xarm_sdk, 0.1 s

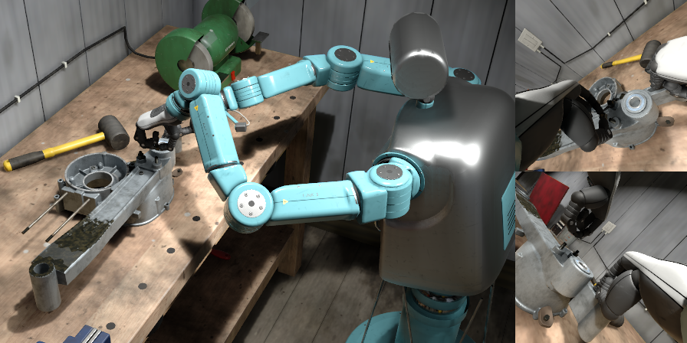R 679 254 113, 44 38 -81, 61 53 59, 0, tips 21 44 80, 17 52 126, 6 43 74. L 632 361 150, 1 1 -100, -91 -40 -1, 3, tips 17 -33 106, 19 -58 108, 6 -45 64. Camera -212 1425 1142, 38 -69 -61, -87 -50 3
right.set_servo_cartesian([678.7, 254.0, 112.8, 144.2, 0.1, 130.9])
right.set_gripper_position(0)
right.move_thumb(21.0, 44.2, 80.3)
right.move_index(16.8, 51.7, 125.7)
right.move_middle(5.8, 43.3, 74.0)
left.set_servo_cartesian([631.9, 360.5, 150.3, -179.5, 0.3, -66.1])
left.set_gripper_position(25)
left.move_thumb(17.1, -33.4, 106.4)
left.move_index(18.6, -57.7, 108.0)
left.move_middle(6.2, -44.8, 64.3)

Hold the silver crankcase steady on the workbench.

right.set_servo_cartesian([679.5, 254.8, 104.7, 144.8, 0.2, 130.8])
right.move_thumb(21.4, 43.8, 80.4)
right.move_index(17.8, 42.7, 122.7)
right.move_middle(5.8, 43.3, 73.9)
left.set_servo_cartesian([632.8, 360.8, 149.8, -179.5, 0.3, -66.1])
left.set_gripper_position(0)
left.move_thumb(17.0, -35.3, 105.4)
left.move_index(19.3, -53.7, 106.0)
left.move_middle(6.2, -44.8, 64.2)
